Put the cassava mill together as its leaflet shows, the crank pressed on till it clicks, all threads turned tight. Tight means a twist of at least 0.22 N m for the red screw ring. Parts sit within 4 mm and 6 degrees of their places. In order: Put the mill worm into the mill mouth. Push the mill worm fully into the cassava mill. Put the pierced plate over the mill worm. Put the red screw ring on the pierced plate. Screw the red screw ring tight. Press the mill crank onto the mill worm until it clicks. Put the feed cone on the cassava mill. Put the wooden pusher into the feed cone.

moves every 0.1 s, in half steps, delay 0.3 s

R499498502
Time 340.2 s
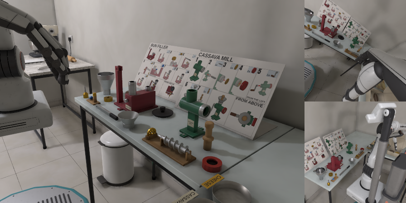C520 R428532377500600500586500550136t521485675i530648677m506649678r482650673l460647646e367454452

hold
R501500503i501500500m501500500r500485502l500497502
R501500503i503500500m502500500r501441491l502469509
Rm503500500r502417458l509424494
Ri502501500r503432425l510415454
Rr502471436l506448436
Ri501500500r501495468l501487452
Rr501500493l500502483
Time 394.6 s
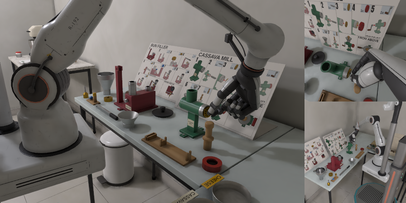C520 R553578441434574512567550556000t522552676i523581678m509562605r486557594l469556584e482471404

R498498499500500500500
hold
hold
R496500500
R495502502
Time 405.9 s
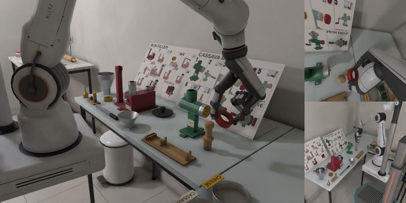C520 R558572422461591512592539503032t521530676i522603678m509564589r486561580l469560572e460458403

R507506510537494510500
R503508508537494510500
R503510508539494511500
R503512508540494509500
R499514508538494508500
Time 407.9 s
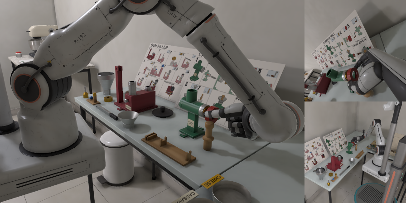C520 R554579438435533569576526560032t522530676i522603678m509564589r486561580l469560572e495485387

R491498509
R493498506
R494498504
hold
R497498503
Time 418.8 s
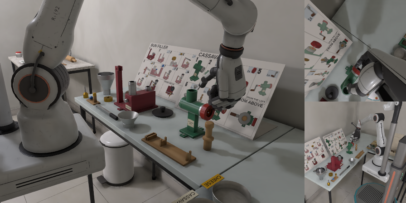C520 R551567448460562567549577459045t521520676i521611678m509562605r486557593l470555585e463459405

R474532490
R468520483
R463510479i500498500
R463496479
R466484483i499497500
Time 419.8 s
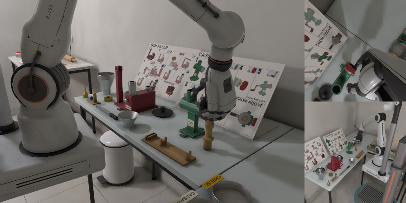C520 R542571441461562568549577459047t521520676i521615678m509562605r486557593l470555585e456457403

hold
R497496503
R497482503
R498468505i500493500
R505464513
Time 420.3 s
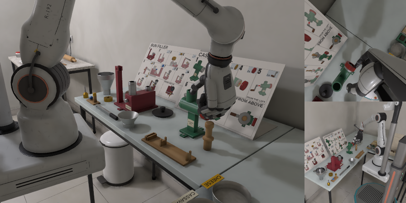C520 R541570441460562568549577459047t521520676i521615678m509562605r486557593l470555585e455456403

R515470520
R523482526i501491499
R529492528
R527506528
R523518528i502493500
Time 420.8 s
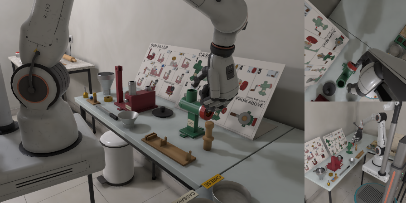C520 R545563444460562568549577459047t521520676i520614678m509562605r486557593l470555585e456456403

R516528523
R508536517
R499540508
R488540501i501496500
R476536494i501497500
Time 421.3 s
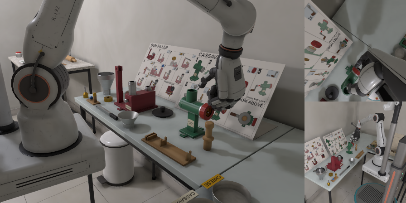C520 R551568448460562567549577459045t522520676i522610678m509562605r486557593l470555585e463459405

R468528488i500498500
R464514484
R463504481i499497500
R464490482
R468480483
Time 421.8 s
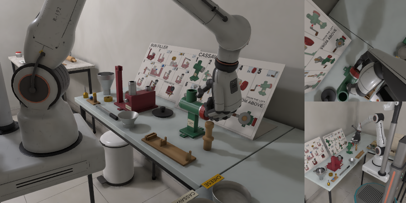C520 R547575445460562568550577459046t522520676i522613678m509562605r486557593l470555585e462459404

R474470488
R484464497
R496460505
R506462511i500493500
R514468517
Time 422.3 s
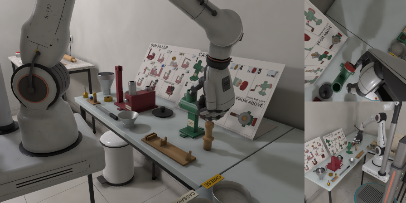C520 R541569441461562568550577459047t521520676i521615678m509562605r486557593l470555585e454456403

R521476522
R527488528i501492499
R528500530
R524514529
R522524525
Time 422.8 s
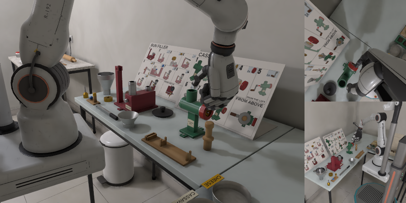C520 R545562445460562568549577459047t521520676i520614678m509562605r486557593l470555585e456457404

R511532518
R503538512
R490538502i501497501
R482534496
R484520497i501498501
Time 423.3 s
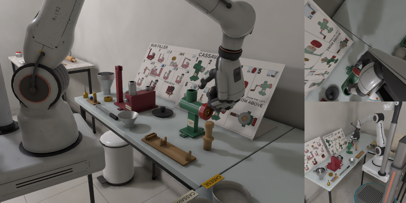C520 R551569449460562568549577459045t521520676i521610677m509562605r486557593l470555585e463460405

R488510501i500498500
hold
Ri499499500
R495504502503498503500i499500500
R510502483508492497500i499500500
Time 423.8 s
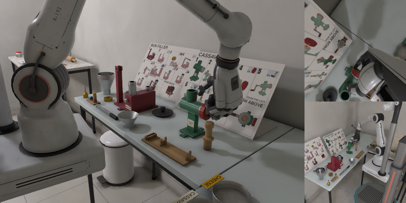C520 R549573448461562568550576459045t521520676i523610678m509562605r486557593l470555585e463460405

R526502461515486491500i499500500
R530500457519480487500i499501500
R524498467522478481500i500502500
R516498479522478479500
R509498484522478479500
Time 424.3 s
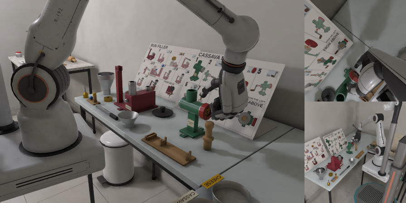C520 R554573442457558569558577472045t521520676i521611678m509562605r486557593l470555585e468462402

R506500487522478479500
R505500489522478479500
R504502491523480478500
R503502493523480478500
R500502496521480477500
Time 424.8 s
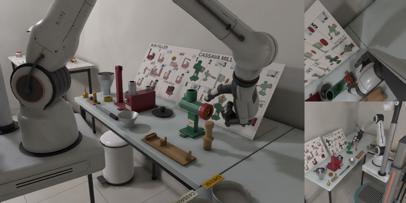C520 R556573438452552570574567502046t521520676i521613678m509562605r486557593l470555585e473465397

R500502496521480477500
R495504496523480478500
R495506496522482479500
R494506499523482478500
R494506499523482478500
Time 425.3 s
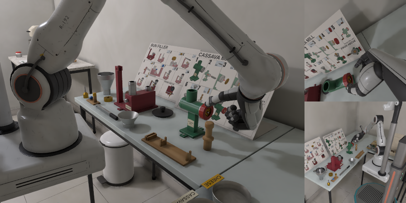C520 R557574436448548571583547530046t521520676i521613678m509562605r486557593l470555585e480470392

R493508501523482478500
R489510504521482477500
R483512512522482475500
R478512519523482478500
R472512527519486482500
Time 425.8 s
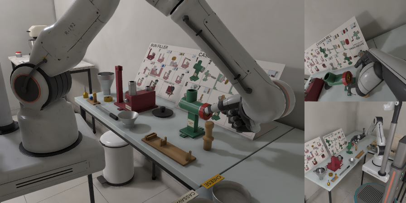C520 R555576437445545571583520552046t521520676i521613678m509562605r486557593l470555585e487477388

R473508532512492488500
R479502523
R489500510503498499500
hold
hold
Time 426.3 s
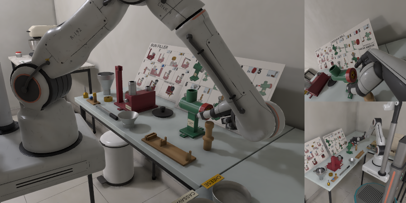C520 R550579443444543571579500562046t521520676i521613678m509562605r486557593l470555585e491480388

hold
R496496500
R493496501t500504500i500497500
Rt500506500i500495500
R497498501499500502500i500495500
Rt500505500i500495500
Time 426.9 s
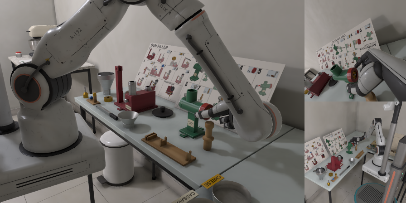C520 R549578443444543571578500562045t521520676i521612678m509562605r486557593l470555585e491480388

Rt500504500i500495500
Rt500504500i500495500
Rt500504500i500501500
Rt499500500i500499500
Rt501507499i501491499m500500498r500500499l500500498
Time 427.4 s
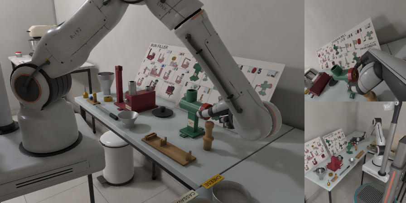C520 R549578444444542571578501562034t522528677i521605678m509562605r486557593l470555585e491480389

Rt501514497i502483497m500499495r500500496l501500496
Rt501520496i502479496r500500496
Rm500500495r500500496l501501496
Ri502479496m500500495r500500496l501501496
Rm500500496r500501496
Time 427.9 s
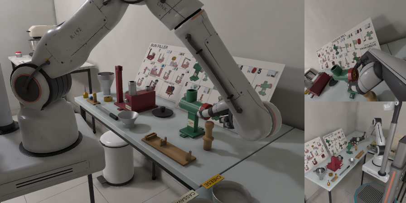C520 R549578444444542571578501562031t521530676i522604678m509561601r486557590l470555581e491480389

Rm500500496r500501496l500501497
Rt502520496m500500496r500501496l500501497
R498498499495500506500m500500496r500501496l500501497
R498498499487500514500m500501496r500501497l500501497
R500498500485500518500
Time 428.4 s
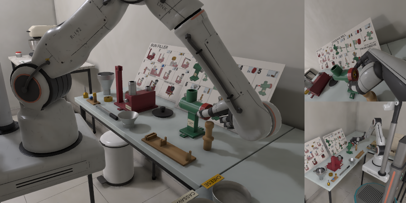C520 R549578444444542571579501562031t521530676i521604678m509561594r486558584l470557576e491480389

R500500500485500518500m500502498r499502498l500501498
R500500500485500518500
R500498500485500518500
R500498500485500519500t501519496r500502499l500501500
R500500500483500519500
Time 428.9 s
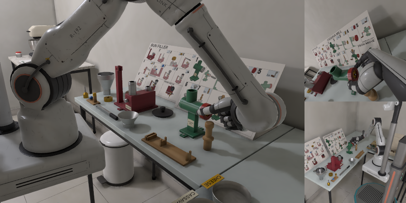C520 R549578444437541566577520560032t522530676i522604678m509563589r486560580l469559572e490479390

R500500500484500517500
R498500499485498518500
R498500499485498519500
R500500500485498519500t504519496m500501500
R498500499485498519500
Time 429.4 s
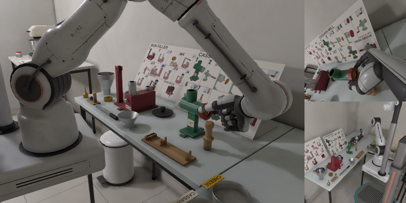C520 R549578444431539561572540556032t520530676i522604678m509563589r486561579l469560572e490479393

R498502499485500519500
R496504498486498516500
R495504498491498511500t506519497
R495504498492498507500
R498498499500500500500
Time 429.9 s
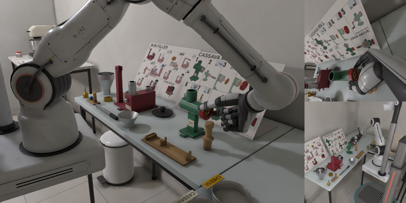C520 R550578444425535557565557550032t519530676i523603678m509564589r486561579l469560572e492480395

Rt507520496
hold
hold
hold
Rt508519496i501482496
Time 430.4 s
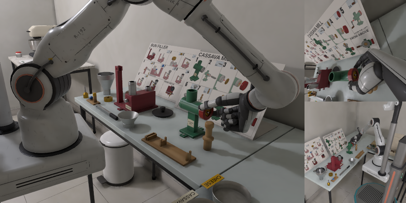C520 R550578444425535557565558550032t519530676i523603678m509564589r486561579l469560572e492480395

Rt504509499i500491499
Rt499500500i499500500
Rt499499500i500501500
Rt500498500i500501500
Rt500498500i500501500
Rt500497500i500502500
Rt501493500i500507500m500498506r500500504l500500503
Rt502495500i499507499m500497510r500496508l501497507
Ri499503500m500498511r500498505l502495506
Ri499499500m500500509r500498508l501497506
Rr500499507l500501504
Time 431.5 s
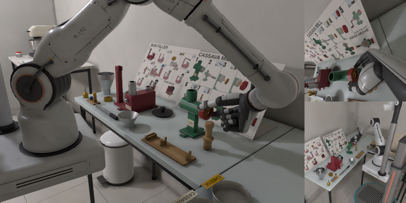C520 R550578444425534556564559550042t520523677i523610678m509563593r486561582l468560574e492480395

Rm499500503l500501504
R498498499
Rm500500501r500500501
Rl501499501
R498498499
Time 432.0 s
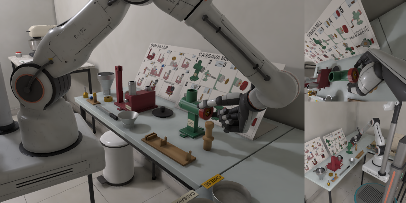C520 R550578444425534556564559550043t521522677i522611678m508561605r486557593l469556583e492480395

hold
Rl500500501
hold
R508496488t500498500i500502500
R524492471
R525492469
R511496485
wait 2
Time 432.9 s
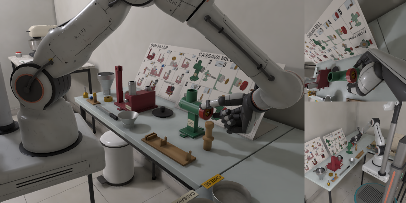C520 R554577440425535556564559549045t521520677i522613678m509562605r486557594l470556585e494483393

hold
Rt500498500i500503500m500500502
Rt500490502i502512502m499502519
Rt500478501i507524501m498518548
Rt500471499i509524500m499561565
Rt500476497i509521497m501574547
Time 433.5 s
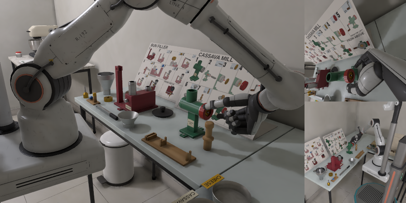C520 R554577439425534556564559550052t521517677i522618679m509561611r486557594l470556585e494483393

Rm502563519
Rm501532502
hold
hold
R492484532493502497500t500508501i500493501m500494500
